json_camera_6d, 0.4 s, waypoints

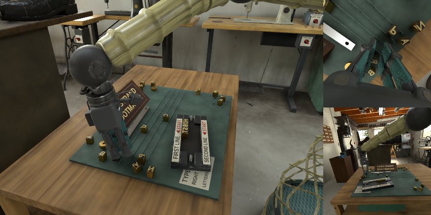R -107 107 584, 18 84 51, 8 51 -86, 17. Base. Camera 432, 0 -86 -50
{"arm": {"position": [-0.107, 0.107, 0.584], "rotation": [0.981, -0.190, -0.025, 0.076, 0.507, -0.859], "gripper": 0.017}, "base": [0.000, 0.000, 0.000]}

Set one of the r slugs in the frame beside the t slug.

{"arm": {"position": [-0.103, 0.089, 0.573], "rotation": [0.983, -0.173, -0.055, 0.041, 0.508, -0.860], "gripper": 0.011}, "base": [0.000, 0.000, 0.000]}
